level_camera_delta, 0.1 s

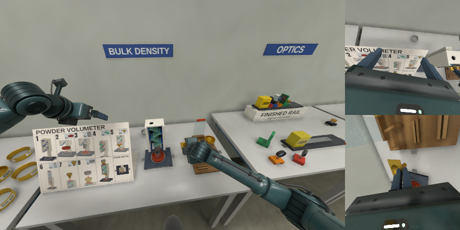R 82 487 420, -9 72 69, 10 69 -71, 4. L -334 263 390, 1 72 70, 100 1 -2, 106. Base. Camera 607, 0 54 84, 100 0 0

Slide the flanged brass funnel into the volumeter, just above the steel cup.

R462501463499500499496 L500500500 B500500500
